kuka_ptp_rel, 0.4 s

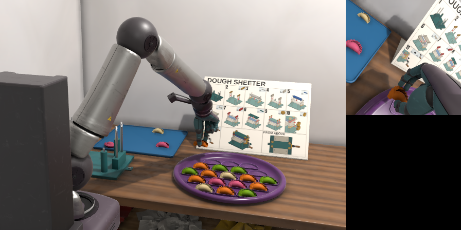R joints 48 31 21 92 12 25 -36, 574 -247 81, 0 0 -100, 99 -11 0, 27, tips 15 26 124, 23 68 125, 6 67 125, -10 41 61, -21 40 55. Torso joints 570. Base. Camera -701 -413 547, 94 20 -28, 22 -98 3

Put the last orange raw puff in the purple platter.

PTP_REL {A1 10.23, A2 7.19, A3 3.16, A4 -10.60, A5 0.89, A6 9.21, A7 -12.08}
GRIP(12.1)
